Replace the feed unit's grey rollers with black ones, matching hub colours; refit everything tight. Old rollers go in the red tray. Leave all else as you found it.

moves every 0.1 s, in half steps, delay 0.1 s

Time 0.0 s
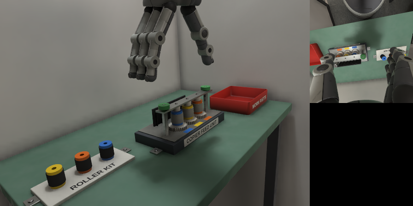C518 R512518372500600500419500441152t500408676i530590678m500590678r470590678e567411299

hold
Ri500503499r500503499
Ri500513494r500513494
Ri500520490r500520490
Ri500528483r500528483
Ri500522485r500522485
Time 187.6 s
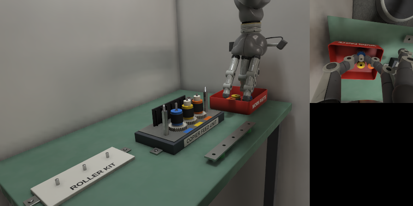C518 R573552435497600496439495421013t500481675i530608670m500517677r470608669e538466349

R482428488500466500500r500492505
R463430472500456500500i500496502r500492504
R441442457498452500500i500495503
R427464446498452500500i500494503r500496502
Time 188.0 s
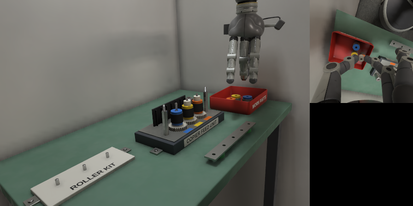C518 R567538431498600496463495407013t500481675i530602673m500517677r470599675e538456343

R421486441498452500500i500496502r500497501
R418496439498452500500
R418498439500452500500i500498501
R418498439500452500500
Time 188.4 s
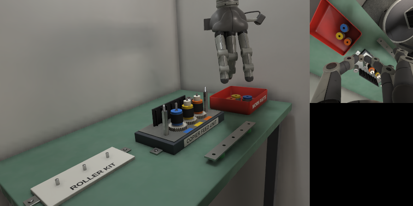C518 R550534418500600495500495400013t500481675i530598675m500517677r470595676e531445329

R418500439498452498500
R421500441498452498500
R419498441498452500500
R420498439498452500500
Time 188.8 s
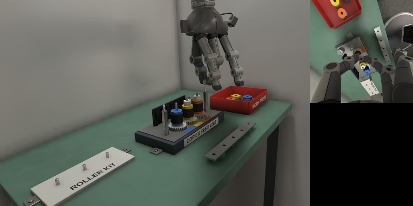C518 R532534404502600496537495407013t500481675i530596676m500517677r470595676e526438314

R420500439500452500500
R427504446500456500500
R436510453498462500500
R460520470498474500500
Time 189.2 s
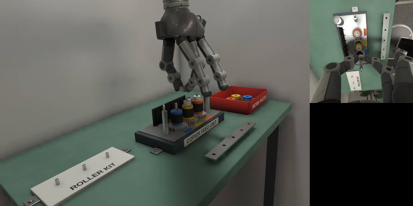C518 R515535391504600497567495426013t500481675i530596676m500517677r470595676e524433302

R482524486500484500500
R496516496
hold
hold
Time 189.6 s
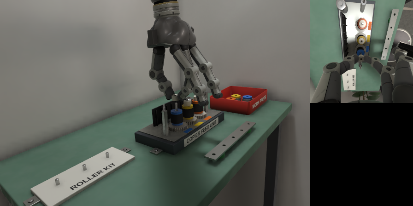C518 R511539388504600497575495434013t500481675i530596676m500517677r470595676e523433300

hold
R500510500
R500518500
R500522500
R502520500500498500500
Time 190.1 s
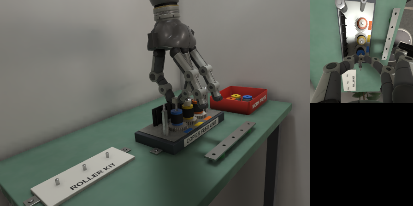C518 R511541388504600497574495433013t500481675i530596676m500517677r470595676e522434301

R502520500
R500518500
R500512500
hold
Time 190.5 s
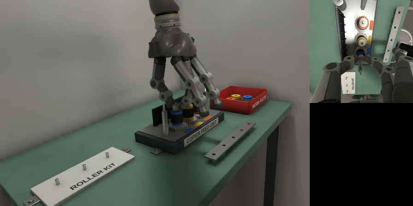C518 R511545388504600497575495434013t500480675i530596676m500517677r470595676e521435302

hold
Rt500505498m500492497
Rt500501500m500499500
Rt500499500m500501500
Rt500497500m500503500
hold
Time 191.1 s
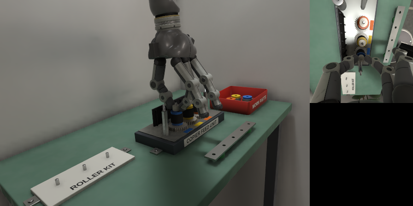C518 R511546388504600497575495434016t500479675i530596676m500519678r470595676e521435302

hold
hold
Rt500499500i500514492m500501500r500514493
R500496500i500520488m500502500r500517491
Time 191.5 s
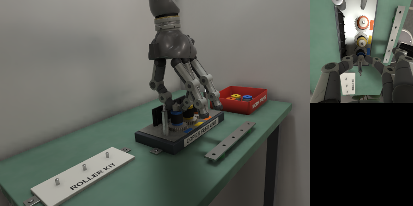C518 R511546388504600497575495434020t500477675i530596676m500521677r470595676e521435302

R500490500t500498501i500520487r500517490
R500486500i500515489r500516489
R500486500i500510492r500514490
R500490500i500507494r500510492
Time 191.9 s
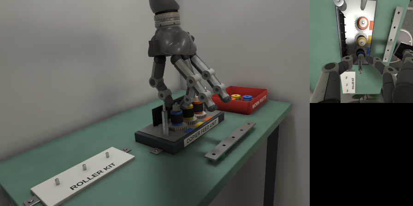C518 R511544388504600497575495434023t500476676i530619662m500522678r470617663e522435301

hold
Rr500502498
Ri500501499r500504497
hold
